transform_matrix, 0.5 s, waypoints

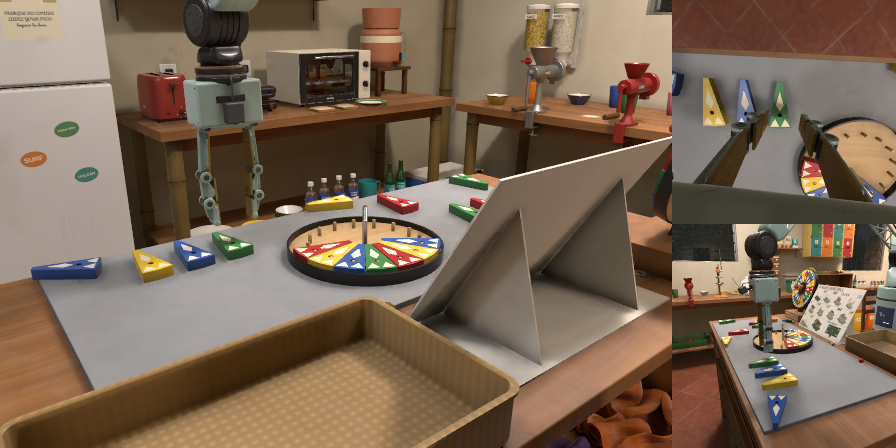R 940 164 100, -2 -1 -100, -9 -100 1, 62. Base. Camera 6 592 431, 76 -55 -34, -59 -81 -1
matrix: 0.996 -0.093 -0.015 0.940 -0.094 -0.996 -0.009 0.164 -0.014 0.010 -1.000 0.100; gripper: 0.062
base: 0.000 0.000 0.000

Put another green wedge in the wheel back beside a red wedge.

matrix: 0.999 0.044 0.004 0.955 0.044 -0.999 -0.001 0.174 0.004 0.001 -1.000 0.083
